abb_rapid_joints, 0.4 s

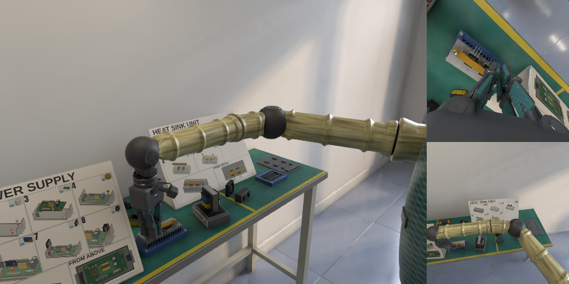R joints 93 5 90 72 -88 -91 67, 814 193 68, 1 -1 -100, 1 100 -1, 8. Torso joints 518. Base. Camera 359 738 566, 40 -85 -33, -91 -42 -2
MoveAbsJ [92.6,5.3,90.0,72.4,-88.3,-91.1,67.4], vmax, fine, tool0;
g_MoveTo 7.7;
Set_torso [517.8];
Set_base [0.0,0.0,0.0];

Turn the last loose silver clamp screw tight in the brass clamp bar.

MoveAbsJ [92.1,5.1,90.3,72.2,-88.5,-91.0,76.8], vmax, fine, tool0;
g_MoveTo 0.1;
Set_torso [521.4];
